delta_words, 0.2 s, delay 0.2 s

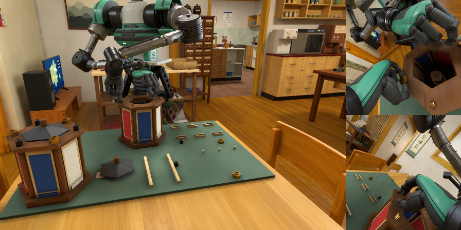R -85 253 993, 35 87 -36, 60 -50 -63, 15, tips 16 32 124, 24 62 125, 6 62 125, -10 40 66, -21 39 60. L -227 274 925, 0 100 0, 27 0 -96, 10, tips 18 -29 106, 18 -64 108, 7 -43 68, -9 -40 60, -21 -40 55. Base. Camera 468, 0 34 94, 100 0 0

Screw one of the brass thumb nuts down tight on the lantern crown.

R left 2 down 8 near 1 tipaway 0 open 16t497485502i500500500m500500500r500500500l499500500 L right 1 down 1 away 2 cw 49 close 10t500491496i502511495m500499496r500500497l500500498 B500500500
